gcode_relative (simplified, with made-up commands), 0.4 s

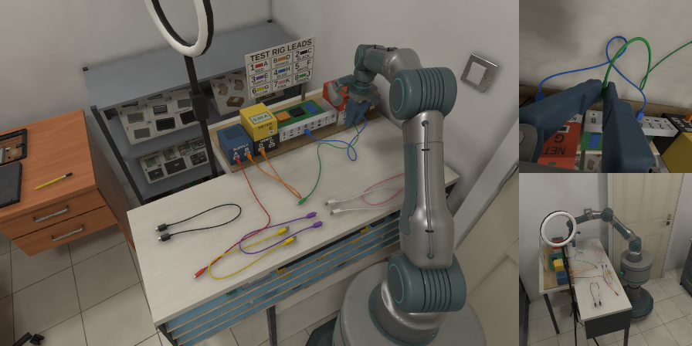R 614 -252 112, 2 11 -99, 8 99 12, 8. Base. Camera -101 427 873, 63 -27 -73, -45 -89 -6

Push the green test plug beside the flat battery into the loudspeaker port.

G91 G1 X38.8 Y1.8 Z-40.6 A-3.3 B0.1 C3.6 S5.8
